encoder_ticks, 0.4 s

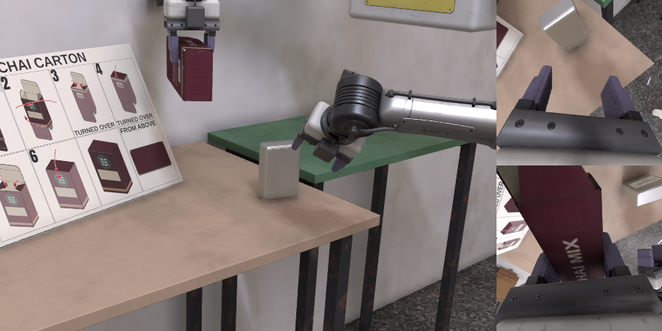R joints 68 43 -68 111 78 -101 4, 486 -195 1085, 0 0 -100, -87 50 0, 53. L joints 40 35 -62 102 97 -71 77, 394 50 947, -37 -68 -63, -56 71 -43, 70. Torso joints 440. Base. Camera 1259 744 1277, -67 -67 -31, -72 70 4
2825,2540,1271,3312,2931,894,2089,53,2502,2444,1340,3213,3156,1244,2920,70,440,0,0,2048

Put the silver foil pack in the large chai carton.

2789,2441,1246,3160,2852,943,2183,51,2555,2402,1279,3261,3052,1200,2945,70,440,0,0,2048
